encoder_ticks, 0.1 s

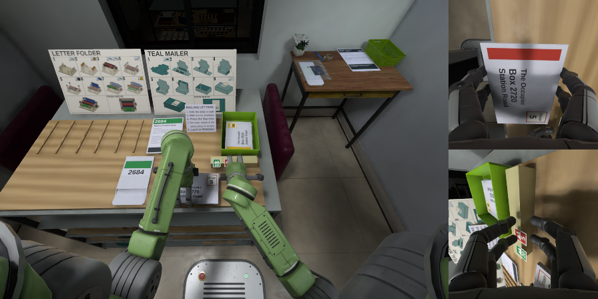R joints -35 -33 41 100 -4 -81 -122, 486 -38 67, 74 1 -67, -67 -2 -74, 22, tips 19 -19 147, 18 19 147, -18 19 147, -18 -19 146. L joints -13 -40 80 71 55 -146 -110, 397 138 66, 0 6 -100, 100 0 0, 115, tips 18 66 147, 18 -65 147, -18 -65 147, -18 66 147. Torso joints 740. Base. Head 0 55. Camera 104 0 726, 57 0 -82, 0 -100 0
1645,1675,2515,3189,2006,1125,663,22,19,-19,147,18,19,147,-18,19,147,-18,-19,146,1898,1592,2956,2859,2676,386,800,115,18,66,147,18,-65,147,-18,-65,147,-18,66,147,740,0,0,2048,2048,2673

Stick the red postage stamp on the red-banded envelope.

1643,1675,2515,3188,2006,1124,664,20,19,-17,147,18,17,147,-18,17,147,-18,-17,146,1898,1592,2956,2859,2676,386,800,100,18,53,149,18,-41,150,-18,-42,150,-18,41,150,740,0,0,2048,2048,2673
